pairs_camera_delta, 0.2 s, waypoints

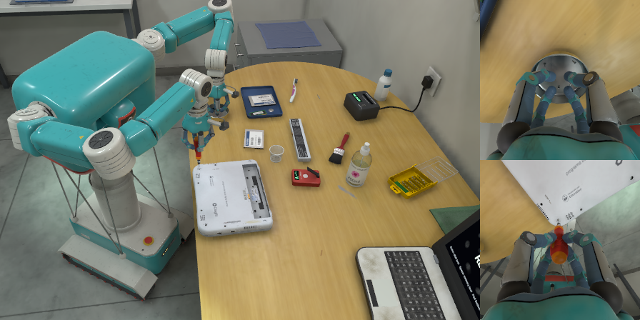R -127 -45 1172, -5 72 69, -93 21 -29, 17, tips 0 -16 122, 14 0 122, 0 14 122, -16 0 122. L -89 -194 1491, -3 72 70, 16 69 -71, 22, tips 0 18 123, 18 0 123, 0 -18 123, -18 0 123. Base. Camera 1674, 3 -72 -69

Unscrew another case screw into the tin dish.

R: position x=+0 y=+1 z=+1 rotation rx=-0.8 ry=+19.5 rz=+18.9 grip=-15 thumb thumb_x=+0 thumb_y=+24 thumb_z=-16 index index_x=-31 index_y=+8 index_z=-24 middle middle_x=+5 middle_y=-37 middle_z=-33 ring ring_x=+32 ring_y=+9 ring_z=-23 | L: position x=+0 y=+0 z=+0 grip=+1 thumb thumb_x=+0 thumb_y=+1 thumb_z=+0 index index_x=+0 index_y=+0 index_z=+0 middle middle_x=+0 middle_y=+0 middle_z=+0 ring ring_x=+0 ring_y=+0 ring_z=+0 | base forward=+0 left=+0 turn_left=+0.0
